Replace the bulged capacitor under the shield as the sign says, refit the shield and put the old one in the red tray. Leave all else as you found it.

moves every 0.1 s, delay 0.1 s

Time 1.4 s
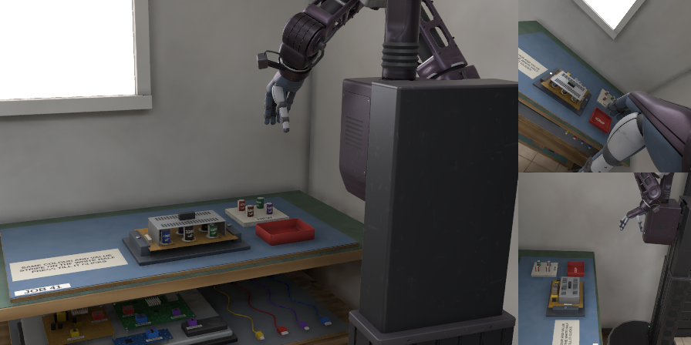C514 R510548557500600500469500595081t513490603i518589604m503590605r489590602l476588586e565477574

hold
R500501500499501500500
R499503498496503501500
R499507494489508503500e500502504
R498511489482514505500e501502506
R496513484474521506500e501504510
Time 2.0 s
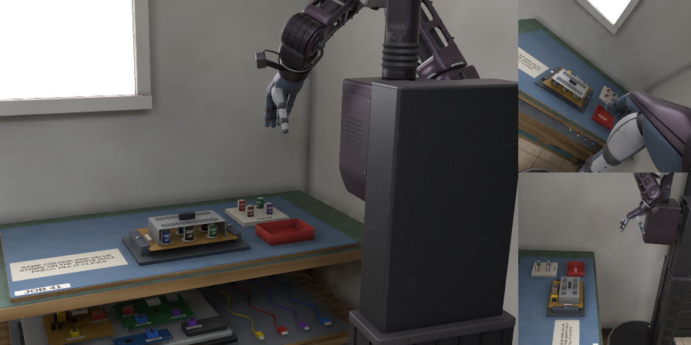C514 R510550556498600493474506596081t513490603i518589604m503590605r489590602l476588586e565478575

R493513480468528507500e500506514
R489511477462537507500e501507517
R484506475456546507500e501509519
R476499476451554506500e502511521
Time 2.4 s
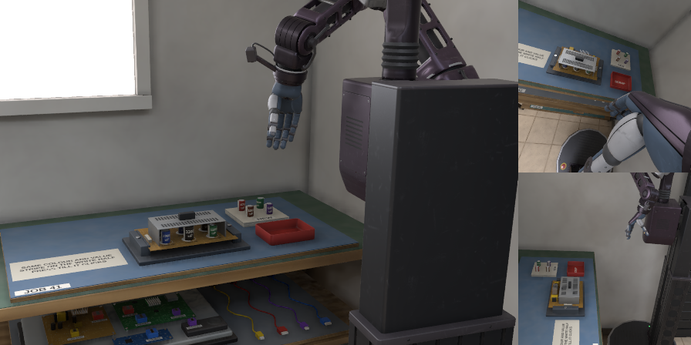C514 R507555547479588457508546589081t513490603i518589604m503590605r489590602l476588586e565480580

R468492483447562502500e502513523
R459486495443570498500e502515525
R453482511440576494500e502517526
R449482530436581490500e503518526
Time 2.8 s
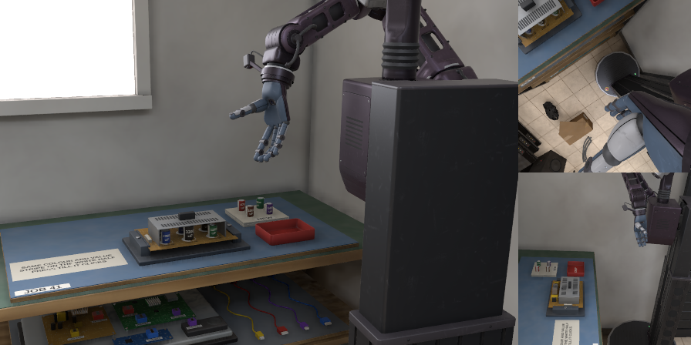C514 R493551539430547447551586508081t513490603i518589604m503590605r489590602l476588586e566485588

R450487551433583488500
R455496570432584486500
R465508587431585486500
R480521597432584488500
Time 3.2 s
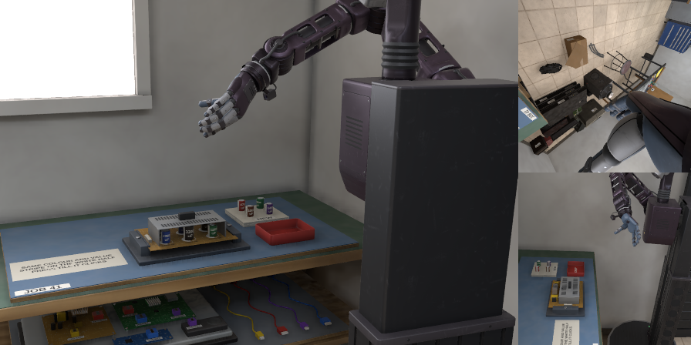C514 R472546559410541512502531405081t513490603i518589604m503590605r489590602l476588586e567492598

R498535599436582491500e506524523
R515546597440581493500e505523520
R529551588448578495500e505522517
R542555578456576496500e505522516
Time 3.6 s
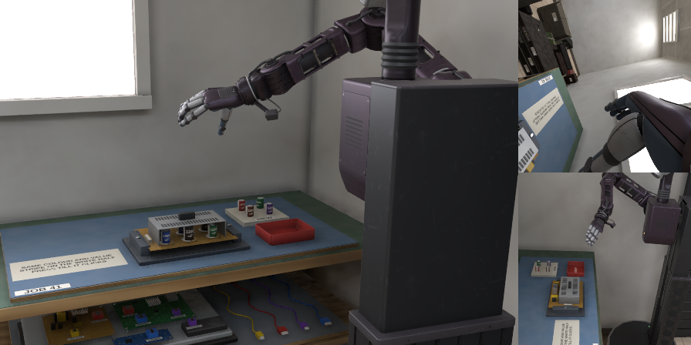C514 R470559600455581538412467467081t513490603i518589604m503590605r489590602l476588586e568502607

R551554563465570496500e504519513
R556551549472565496500e503518511
R554544536479557496500e503516509
R549536524486547495500e502513507
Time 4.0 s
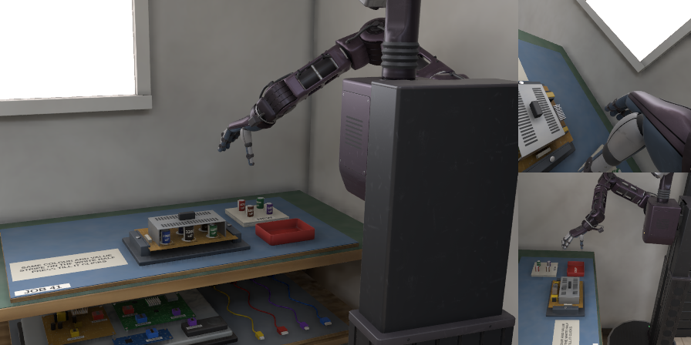C514 R490582626488598514431482571081t513490603i518589604m503590605r489590602l476588586e571510613

R542528516490538495500e501510505
R532519509494527496500
R520511504497517497500
R509505501499508498500
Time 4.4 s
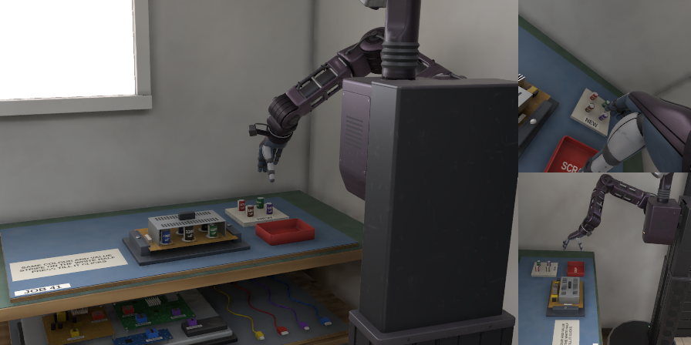C514 R508594634498600501479499598081t513490603i518589604m503590605r489590602l476588586e572515616

R502501499
hold
hold
hold
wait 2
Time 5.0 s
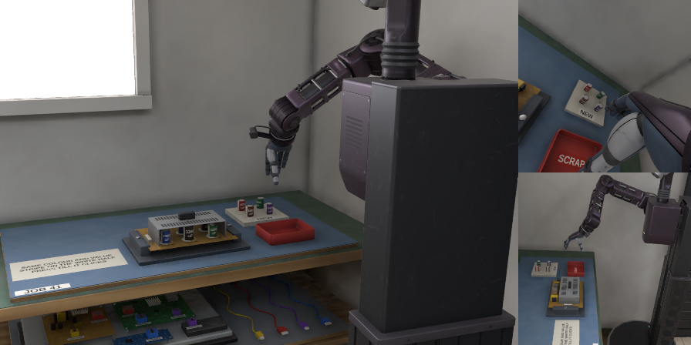C514 R510595635500600500486500599081t513490603i518589604m503590605r489590602l476588586e572516616

R499499498
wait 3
B501501502
B503507513
B508516530
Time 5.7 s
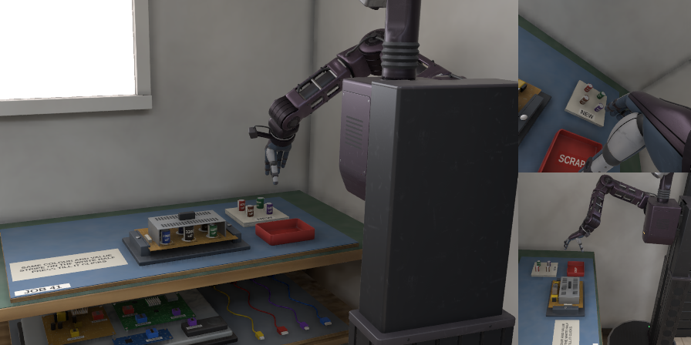C514 R510595634500600500486500599081t513490603i518589604m503590605r489590602l476588586e571516616

B512524546
B514530557
B515532561
B515531559
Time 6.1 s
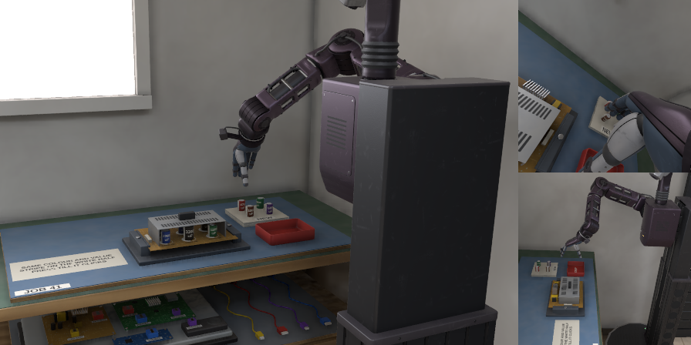C514 R485595627500600500474500596081t513490603i518589604m503590605r489590602l476588586e548516617

B512526550
B508517534
B504508517
hold
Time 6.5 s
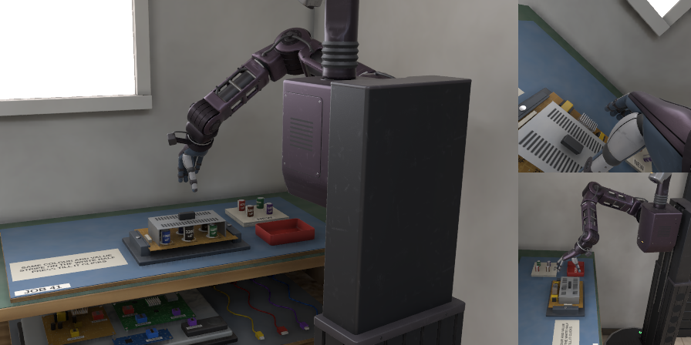C514 R457595615500600500459500591081t513490603i518589604m503590605r489590602l476588586e522515614

hold
hold
hold
hold
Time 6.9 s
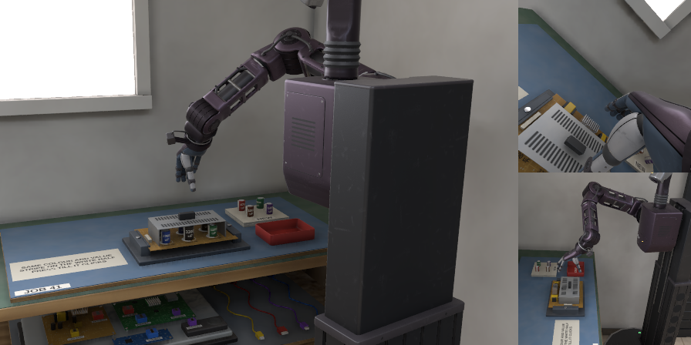C514 R457595615500600500459500591081t513490603i518589604m503590605r489590602l476588586e521515614

hold
hold
hold
hold
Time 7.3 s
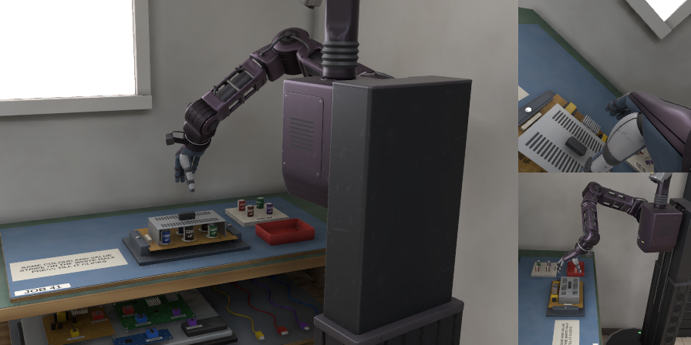C514 R457595614500600500459500591081t513490603i518589604m503590605r489590602l476588586e521516614

Rr500496501
Ri501500500m501500500r500476499l501487505
Ri502500500r501450481l504461502
Rm502500500r502451459l506447481
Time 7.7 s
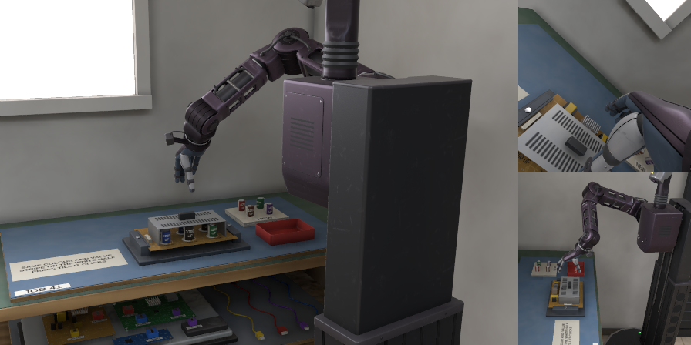C514 R457595614500600500459500591081t513490603i518589604m504590605r489573603l477579590e521516614

Rr502472460l505462461
Rr501493476l502485466
Rl500500483
Rl500501495
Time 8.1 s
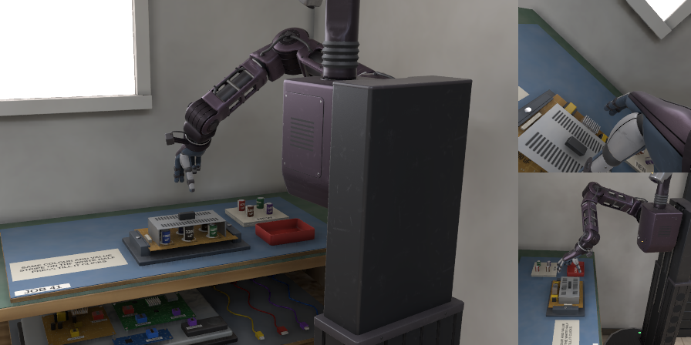C514 R457595615500600500459500591081t513489603i520589604m505590605r491533560l482532554e521516614

R500500499t500509501i500488501m500490500r500501496l500500497
R500502499t500512501i500485501m500488500e501505503
R500503499t500514501i500487500m500488500e502508505
R500504499t500512500i500489500m500488500e501510505
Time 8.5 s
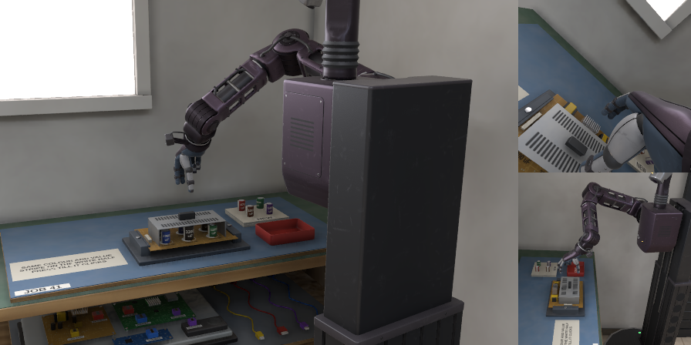C514 R457596614500600500459500591066t513499605i520576605m505580605r491534556l482533550e521516615

R500505498t500512500i500488500m500488500e501508504
R500506498t500512500i500490500m500488500e499507502
R501508498t500504500i500495500m500495500
R501509499t500503500i500498500m500495500
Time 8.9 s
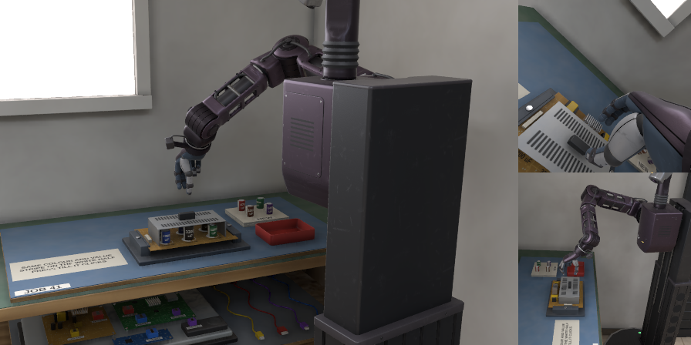C514 R457598614500600500459500591038t513513605i520563605m505565605r491534556l482533550e521520616

R500509499i500499500m500498500
R500509498t501517496i499491498m500491497r500500498l501500499
R500508498t500505499i500497499m500497499r500500499l501500500
R500507498t500499500i501502500m500501500r500500501
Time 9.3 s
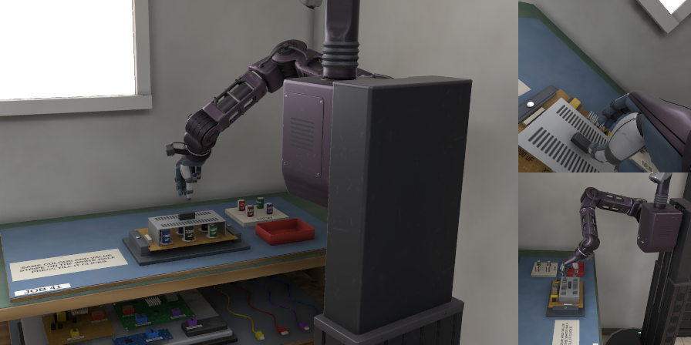C514 R457602614500600500459500591023t513522603i519558604m505559604r491534555l482533550e520522617

R501506499i501505501m500504502r500500501
R501506499
R501505499
R500504499
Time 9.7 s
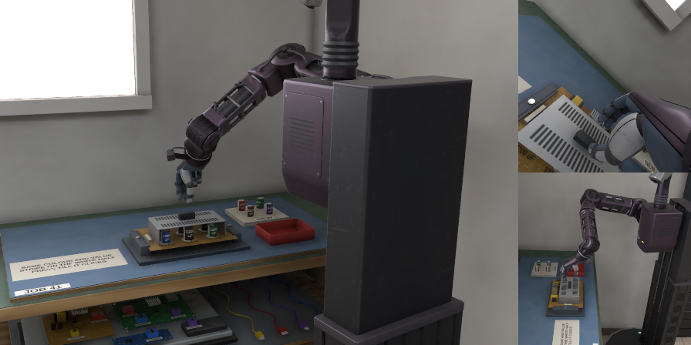C514 R457605614500600500459500591032t513518604i520562605m505562606r492534556l482532550e520524617

R500502499
R500501499
hold
hold
R500506498t500503500i500497500m500496499
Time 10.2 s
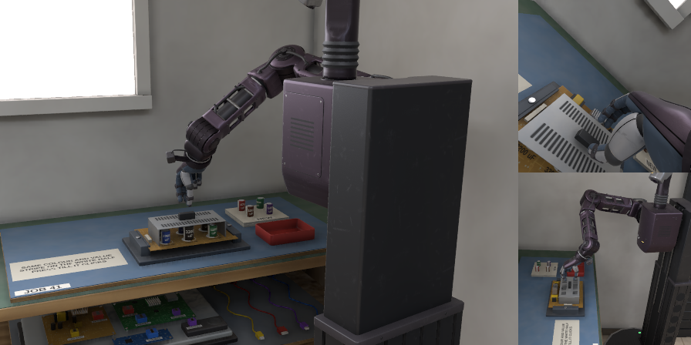C514 R457606614500600500459500591032t513517604i520562605m505562606r492534556l482532550e519525617

R500512498t500504500i500495500m500494499
R500517498t500504500m500495500
R499518499t500504500i500495500m500496500e500520504
R500515499i500495500m500496500e500521504
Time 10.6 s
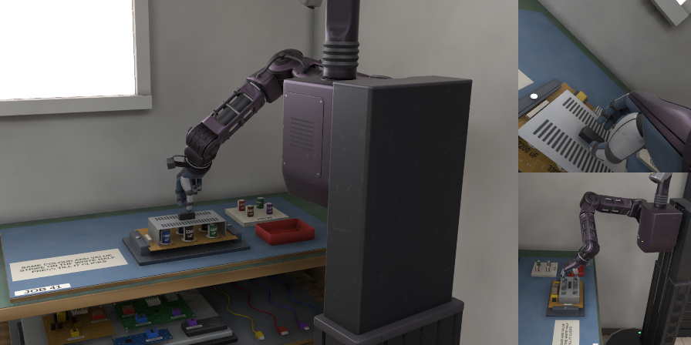C514 R457610614500600500459500591024t513521604i520557605m505557605r492534556l482532550e518528617

R500510499t500503500i500495500m500495500
R500505499t500503500i500495500m500495500
Rt500503500i500495500m500495500
Rt500503500i500499500m499500500
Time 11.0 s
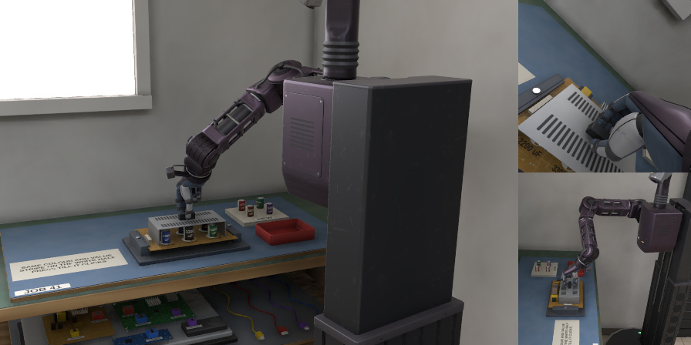C514 R457615614500600500459500591015t513524604i520552605m505552605r492534556l482532550e518534618

Rt500504500i500501500m500501500
hold
Rt500507498i499494498m500495498
Rt503524489i497484494m499486493r500500498l500500498
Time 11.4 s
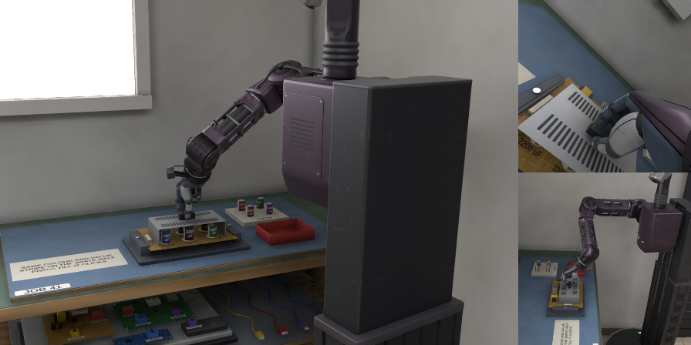C514 R457615614500600500459500591012t513528604i520552606m505552606r492534556l482532550e518534618

Rt506538476i496476488m499478487
Rt507542470i495474486m499477485r500500497
R501499499m499477486l501500498
Rr500500498
Rr500500498l501500498
Rr500500498l500500498
hold
Rr500500498l500500498
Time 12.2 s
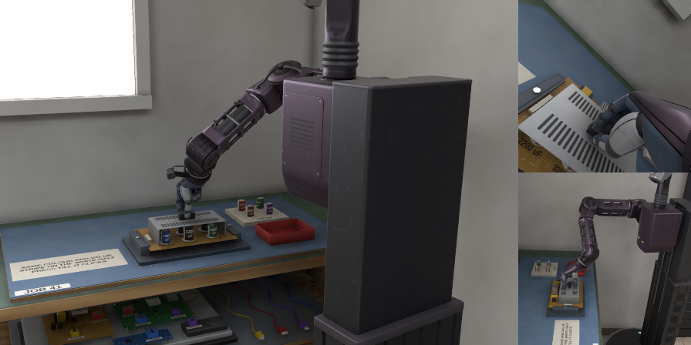C514 R457615614500600500459500591007t513530604i520550605m505550605r492534551l483533546e518534618

hold
hold
Rr500501498l500501499
hold
R501499499
hold
hold
Rr500497502l500501500
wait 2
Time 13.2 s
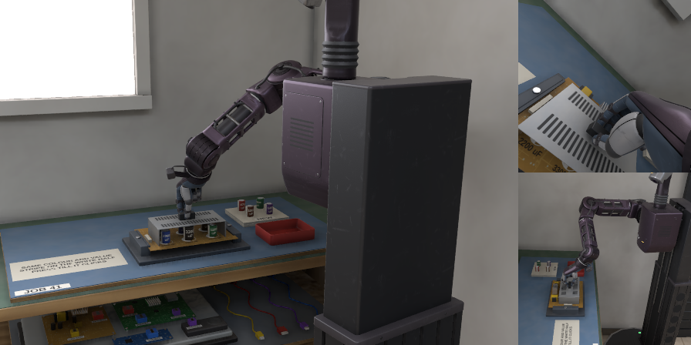C514 R457615614500600500459500591007t513530604i520550605m505550605r492533549l482534543e519534618

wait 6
R501498499
R501496499
R501494499
R501491499
R501488499
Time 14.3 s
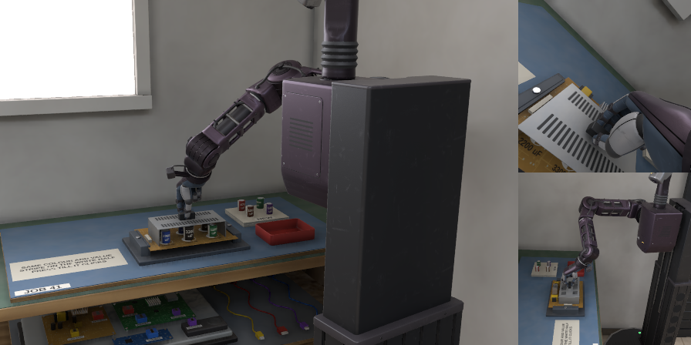C514 R457614614500600500459500591007t513530604i520550605m505550605r492531550l482534543e519534618

R501488498
R500487499
R499483500
R500480499
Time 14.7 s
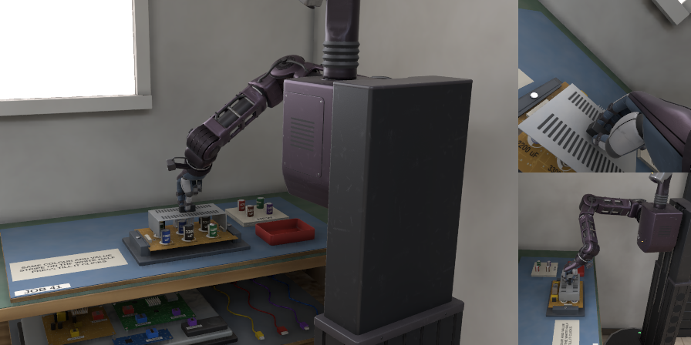C514 R457609614500600500459500591007t513530604i520550605m505550605r492531550l482534543e520531618

R500479498
R500481498e502485498
R500485499
R500491499
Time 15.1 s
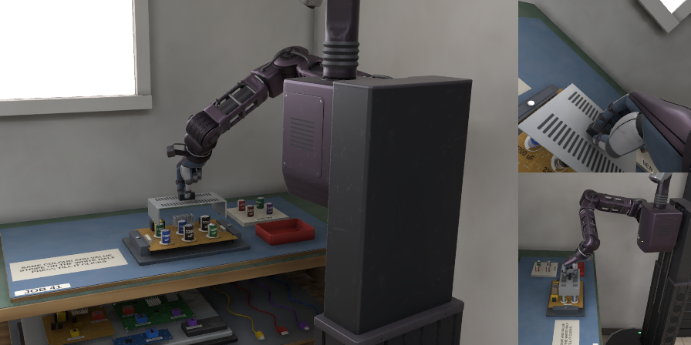C514 R457601614500600500459500591007t513530604i520550605m505550605r492531550l482534543e521526618

hold
hold
hold
R497499506501500500500
R493499514
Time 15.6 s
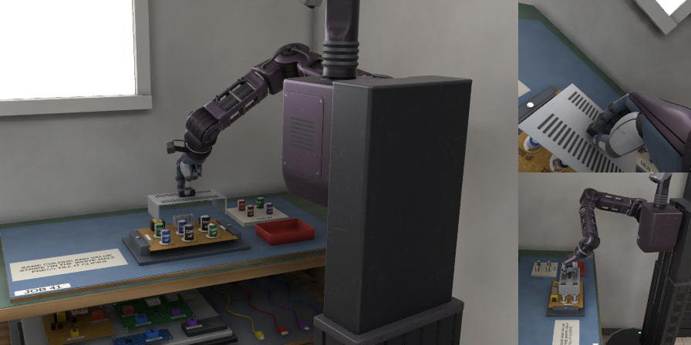C514 R457600614500600500459500591007t513530604i520550605m505550605r492531550l482534543e522524618

R488500524502500501500
R485500533503500501500
R482500541504500501500
R479499546505500502500
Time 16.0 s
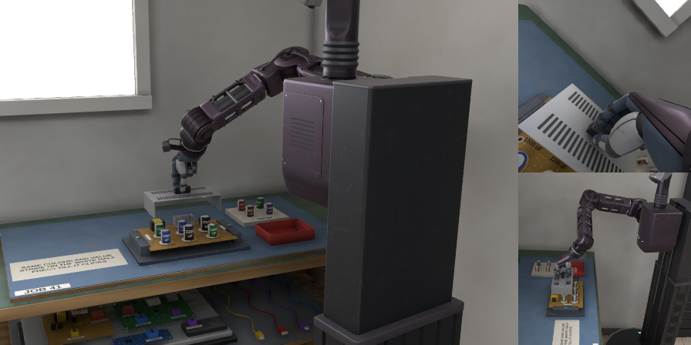C514 R453600623499600502459498591007t513530604i520550605m505550605r492531550l482535543e522527619

R478500547505499502500e495522500
R478502546505499502500e492525497
R483512537504500502500e491529495
R488523526503500502500
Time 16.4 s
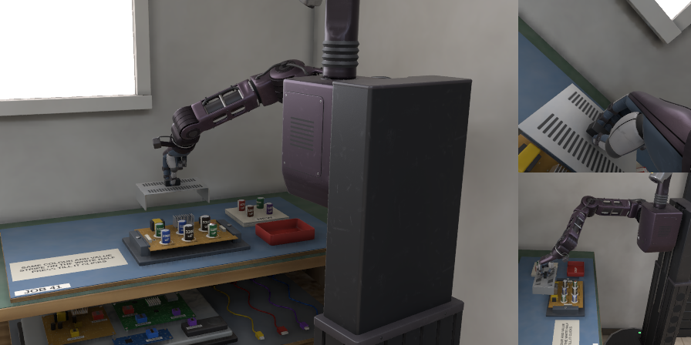C514 R444601643497600508458492591007t513530604i520550605m505550605r492531550l482535543e519535619

R493534512e494539494
R497538504e496542494
R500534499e498536494
R501526498e500528495
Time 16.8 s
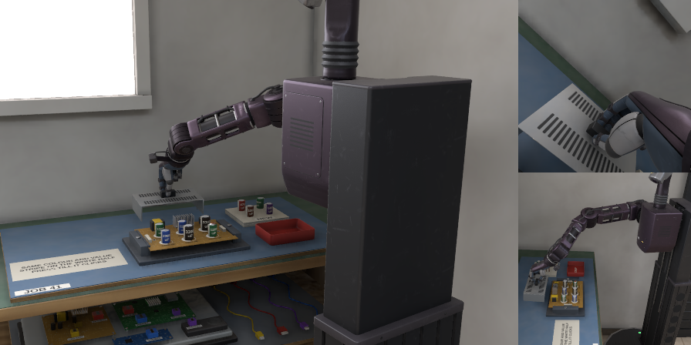C514 R440613650496599510458489590007t513530604i520550605m505550605r492531550l482535543e516550616

R501516499e500519496
R500510499e500513497
R500504499
hold
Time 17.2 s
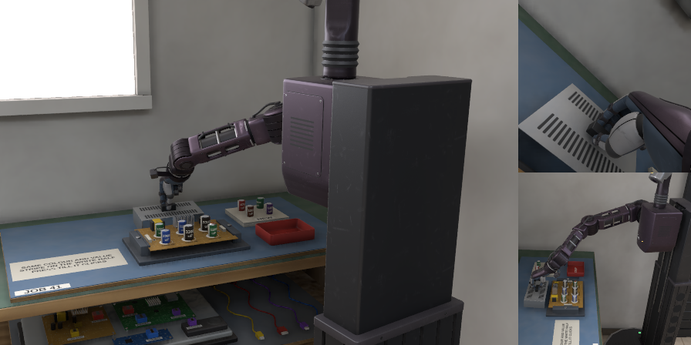C514 R441621650496599510458489590007t513530604i520550605m505550605r492531550l482535543e516558614

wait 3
Rt505533480i496480491m499482490
R500498499t501513495i499493497m500493497
R500496499t500499500i500501500m501501500e502503500
R500494499t500497500i500503500m501503500e503503501
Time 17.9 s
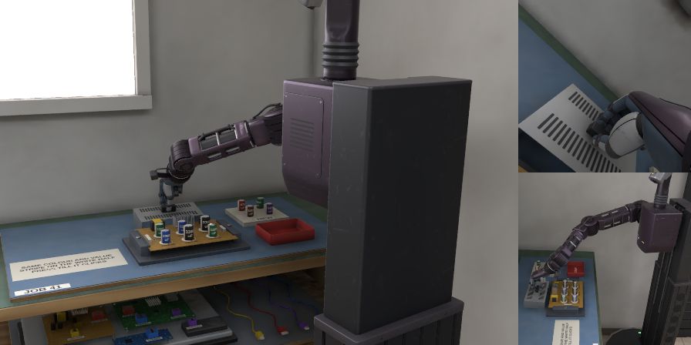C514 R441621650496599510458489590009t514529604i521550605m505550605r492531550l482535543e517559614

R500489499t500496500i500505500m500505500
R501484498t500484500i500516500m499516500r500501503l500500501
R504479495500503500500t499486500i499512500m500513500l500499504
R508478490499506500500t499491500m500508500r500502504
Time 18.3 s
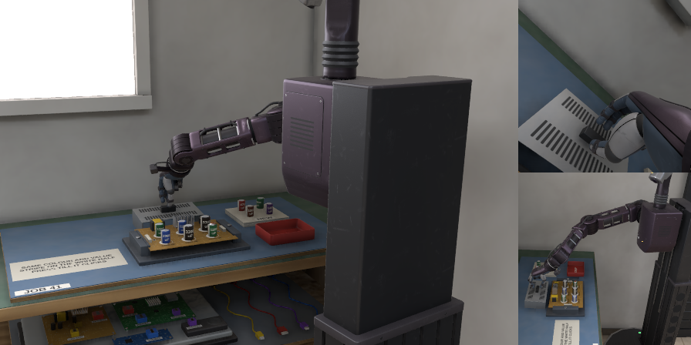C514 R441616650496599510459489590030t513519604i521561606m505562605r492532551l482534544e518558616

R516483480498512500500m500501500l500499502e509484510
R524489470498518500500r500501503l501499503e506481508
R530495463497522500500r500500501e502476505
R532498460496523500500r500500501e494462499
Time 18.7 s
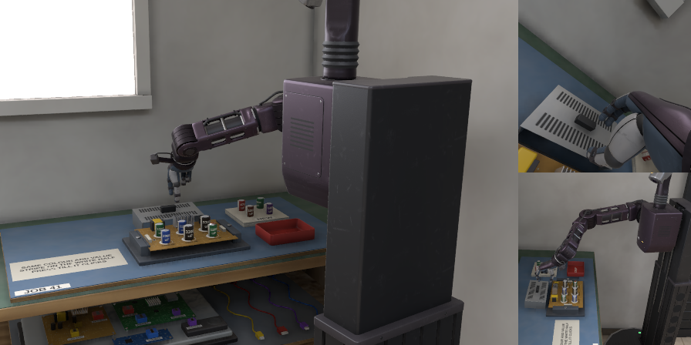C514 R448610641497600509477491597039t513513604i520565605m505565605r492533555l482533548e521552620

R535500460496524499500l500500501
R536500461496526499500e484453485
R535500461496526499500e483459481
R534500463496524499500e485469482
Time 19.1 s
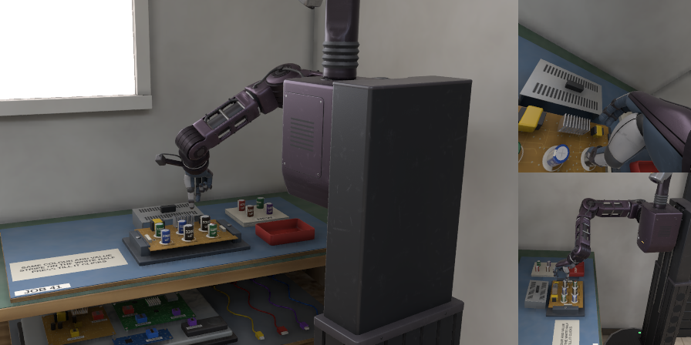C514 R462610626498600504510496599039t513513604i520565605m505565605r492533555l482533550e518536618

R528504470497519498500e490483487
R520509478498514499500e492497492
R510513487499508499500e494504495
R505514494499504499500e497509499
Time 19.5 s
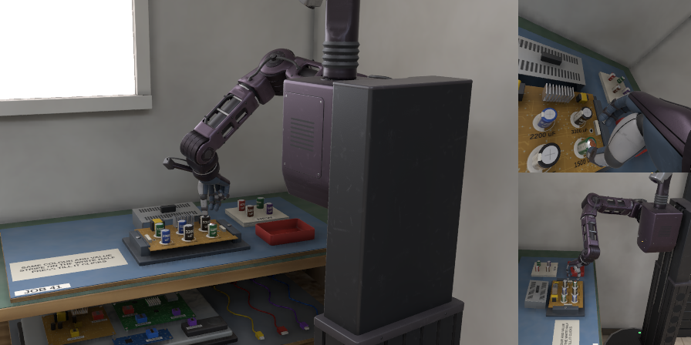C514 R472613615499600501533499594039t513513604i520565605m505565605r492533555l482533550e514527612

R501509498
hold
hold
hold
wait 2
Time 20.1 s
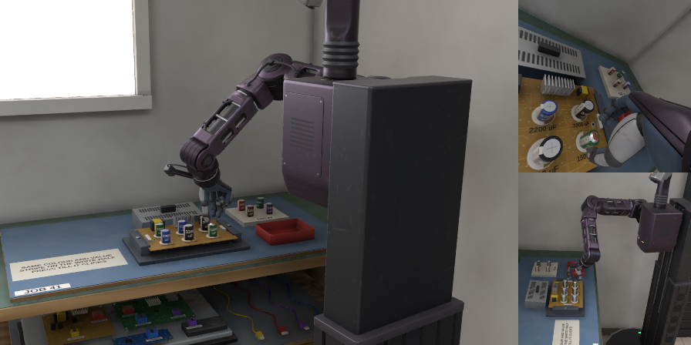C514 R473616614500600501535499594039t513513604i520565605m505565605r492533555l482533550e513530612

R500500499
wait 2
R500506499t500505500i500495500m500495500
R500513499
R500516499499500501500i500495500m500495500e499516502
R501515499t500504500i500495500m500495500e500517503
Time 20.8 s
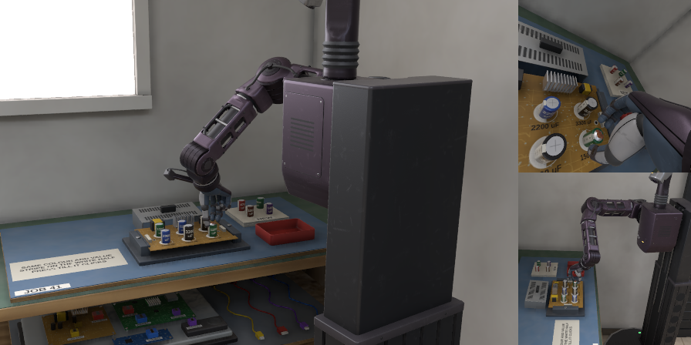C514 R473619614500600500535500594031t513517604i520561605m505561605r492533555l482533550e512532612

R501511500i500495500m500495500
R501508499t500503500i500495500m500495500
R500504499t500503500i500495500m500495500
Rt500503500i500495500m500495500
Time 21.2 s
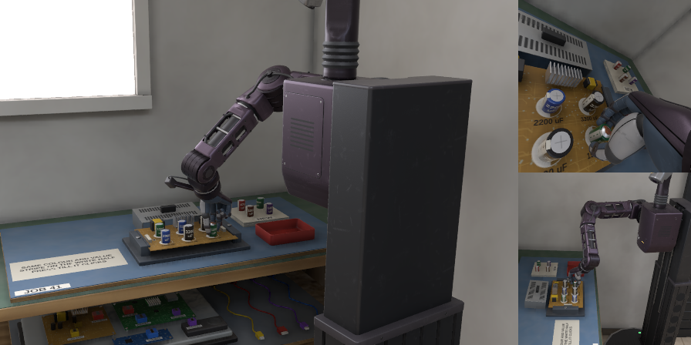C514 R473624614499600500535501594022t513520604i520555605m505555605r492533555l482533550e512537613

Rt500503501i500495500m500500499
Rt500504501i500500499
Rt500505500i500501500m500501500
Rt500507498i499494499m500495499
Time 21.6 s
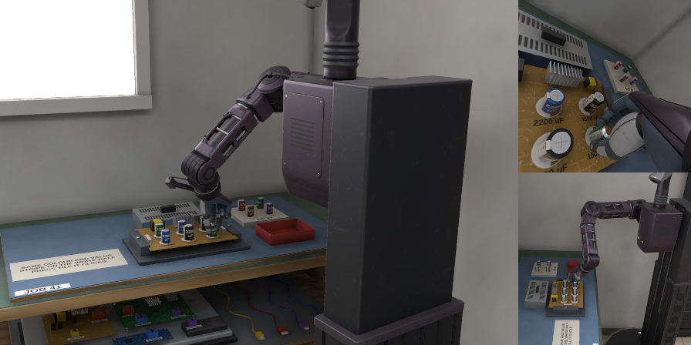C514 R473624614499600500535501594018t513523605i520553605m505555605r492533555l482533550e512537613

Rt502519493i498486496m499488496r500500498l500501498
Rt502517493r500498494
Ri498489496l500500499
Rt502517494
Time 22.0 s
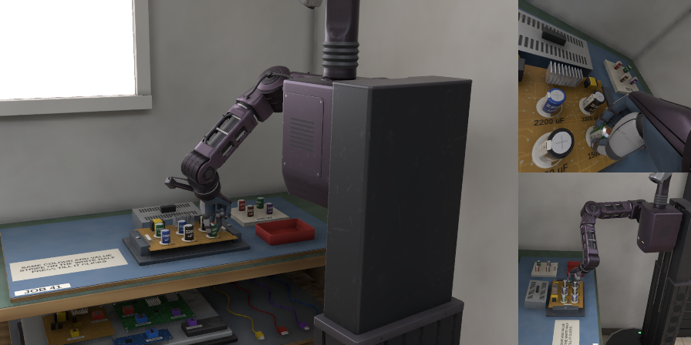C514 R473624615499600500535501594014t513525604i520551606m504553605r492532552l482533548e512537613

hold
hold
Rm500491496
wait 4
R500498498
R500496499
R501495499
R501494499
R501492500
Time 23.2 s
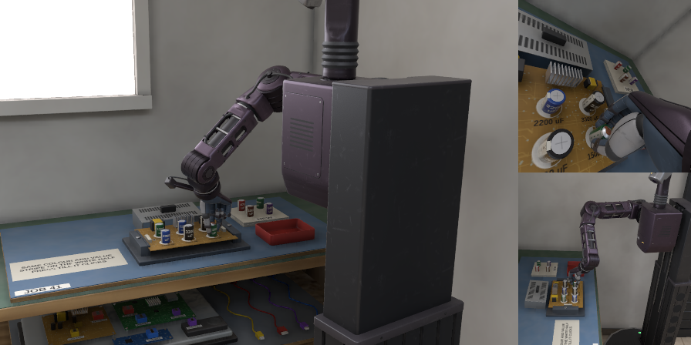C514 R473624615500600499535501594015t513525604i519551605m504553605r492531550l482533548e512537613

R501494500
R500494501
R500493500
R500489499e499490498
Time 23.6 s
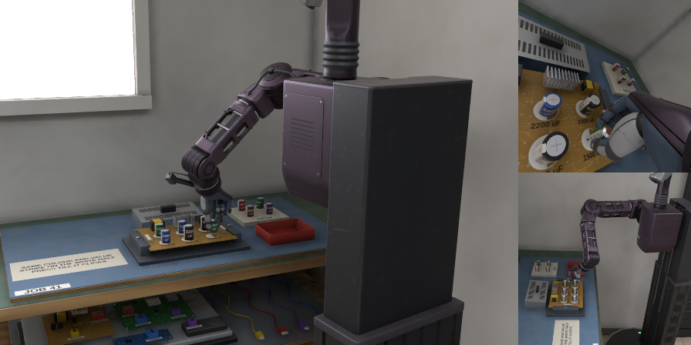C514 R473621615499600500535501594014t513525604i519551605m504553605r492531550l482533548e513535613

R500486499e499486497
R500484499e501484498
R501484499e502486499
R501486499e502488499
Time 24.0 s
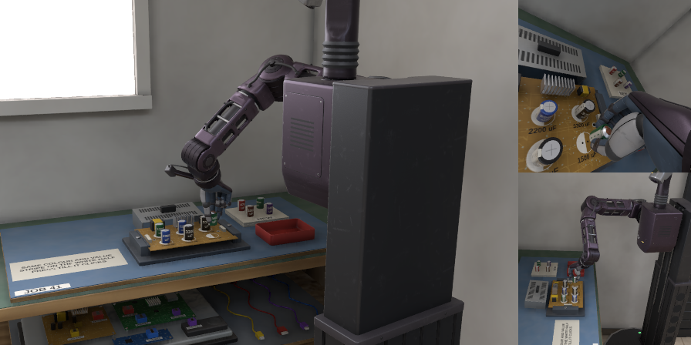C514 R473616615499600500535501594014t513525604i519551605m504553605r492531550l482533548e513530613

R500489499
R500493499
hold
hold
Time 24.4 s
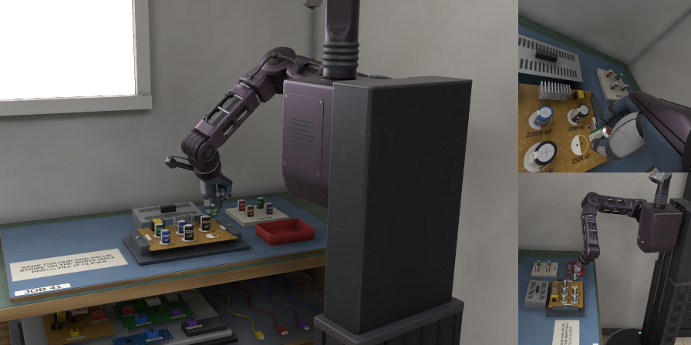C514 R473611615499600500535501594014t513525604i519551605m504553605r492531550l482533548e514526612

hold
R508499503
R517500506
R528500511
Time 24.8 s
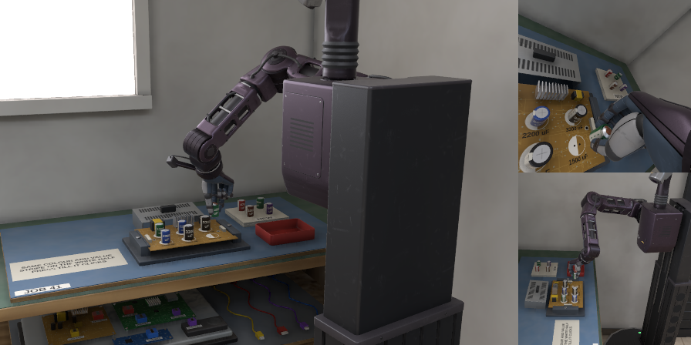C514 R475611616499600500535501594014t513525604i519551605m504553605r492531550l482533548e515526613

R537500516e523487515
R546500519500500499500e529485517
R551500521e535486519
R554501522e540489520
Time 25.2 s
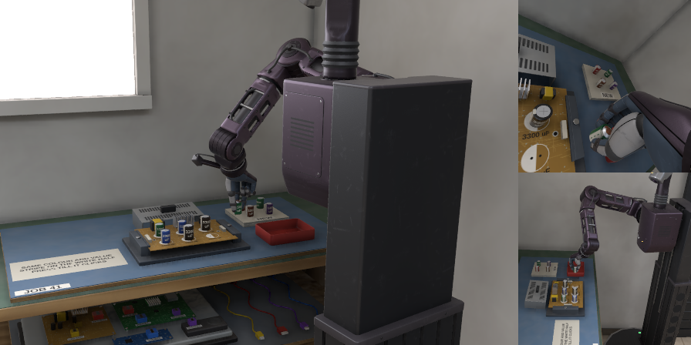C514 R491612623500600500535500594014t513525604i519551605m504553605r492531550l482533548e524522619

R552502522
R549505520501501499500
R543510517e537507516
R532520512
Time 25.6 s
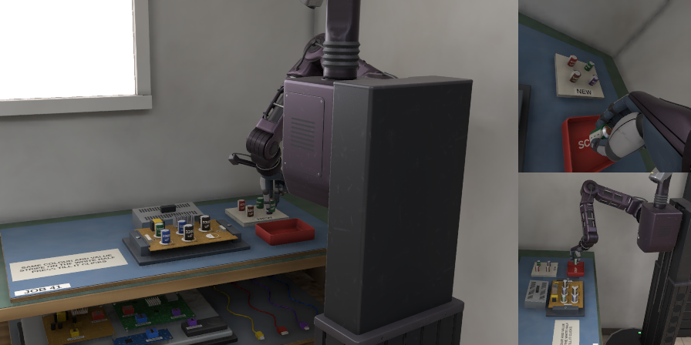C514 R511613632500600500536500593014t513525604i519551605m504553605r492531550l482533548e540519627

R520528507
R509530503
R503526501e500526505
R500519499
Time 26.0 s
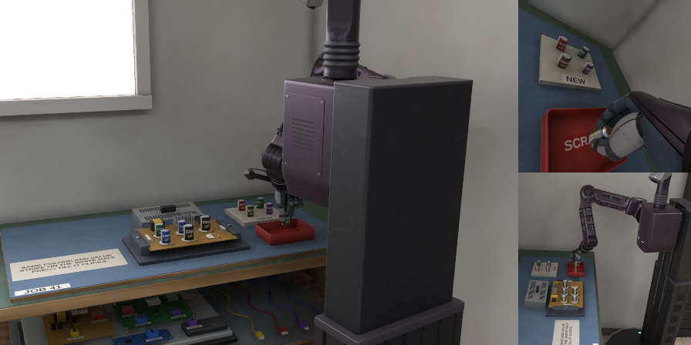C514 R519624635501600500536500593014t513525604i519551605m504553605r492531550l482533548e547527631

R500513499
R499506499
hold
hold
